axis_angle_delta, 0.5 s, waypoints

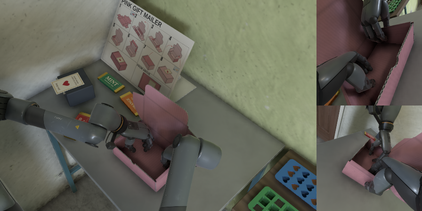R 558 -114 40, 0 1 -100, -2 100 1, 9, tips 16 35 122, 25 60 124, 6 61 123, -14 64 120. L 540 36 18, -1 0 -100, -89 46 1, 26, tips 16 -26 123, 25 -67 124, 6 -68 124, -15 -70 121. Base. Camera 138 -507 1024, 44 49 -75, 74 -68 0

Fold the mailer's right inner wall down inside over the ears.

right position: 0.3 -0.2 -1.7; rotation: 0.85 0.44 0.29 0.4; gripper: 0.0; thumb: 0.3 1.9 -0.7; index: -0.1 -1.4 -0.5; middle: 0.0 -0.4 -0.1; ring: 0.0 0.0 0.0
left position: -0.4 0.2 -1.9; rotation: 0.57 0.82 -0.02 1.9; gripper: 2.4; thumb: 0.1 -0.2 0.0; index: 0.0 0.1 0.0; middle: 0.0 0.0 0.1; ring: 0.0 0.0 0.0
base: 0.0 0.0 0.1
